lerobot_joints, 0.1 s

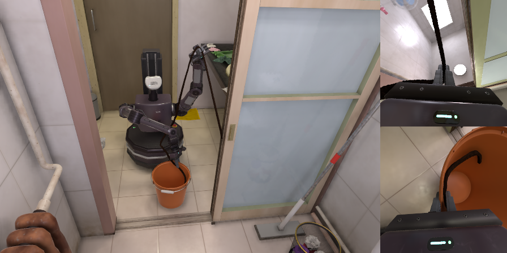R joints 113 -16 -116 91 -54 -2 -39, 434 173 234, 36 17 -92, 81 -55 22, 11. L joints 152 22 -78 31 -39 -9 57, 567 265 1174, 88 -7 46, -17 87 47, 4. Torso joints 31. Camera 1818 22 1556, -82 13 -56, 13 99 4
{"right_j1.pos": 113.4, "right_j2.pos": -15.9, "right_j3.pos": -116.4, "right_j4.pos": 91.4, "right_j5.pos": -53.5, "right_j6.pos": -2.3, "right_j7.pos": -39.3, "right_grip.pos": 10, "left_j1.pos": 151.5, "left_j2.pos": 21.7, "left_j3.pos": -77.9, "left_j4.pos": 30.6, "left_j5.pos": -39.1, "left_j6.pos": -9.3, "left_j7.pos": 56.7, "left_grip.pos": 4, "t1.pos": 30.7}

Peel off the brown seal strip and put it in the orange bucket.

{"right_j1.pos": 112.6, "right_j2.pos": -15.3, "right_j3.pos": -116.8, "right_j4.pos": 91.5, "right_j5.pos": -52.6, "right_j6.pos": -2.3, "right_j7.pos": -39.6, "right_grip.pos": 8, "left_j1.pos": 151.6, "left_j2.pos": 21.3, "left_j3.pos": -77.9, "left_j4.pos": 30.1, "left_j5.pos": -38.5, "left_j6.pos": -9.2, "left_j7.pos": 56.7, "left_grip.pos": 0, "t1.pos": 30.4}
